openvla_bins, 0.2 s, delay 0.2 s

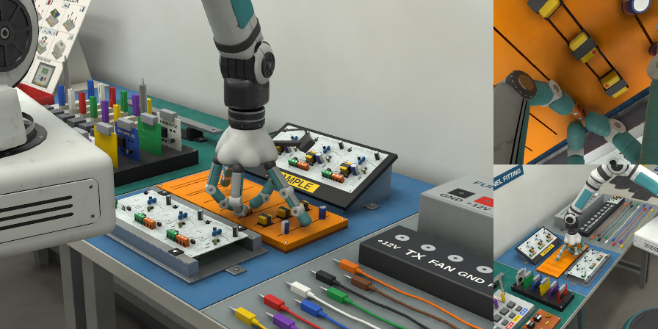R -1 77 1220, -1 94 33, -79 20 -58, 17, tips 0 -16 132, 109 -36 133, 10 14 133, -10 13 132, -108 -35 133. Base. Camera 488, 1 -94 -33

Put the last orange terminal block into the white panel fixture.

129 127 127 128 128 128 23 128 128 128 128 128 128 128 128 128 128 128 128 128 128 128 128 128 128
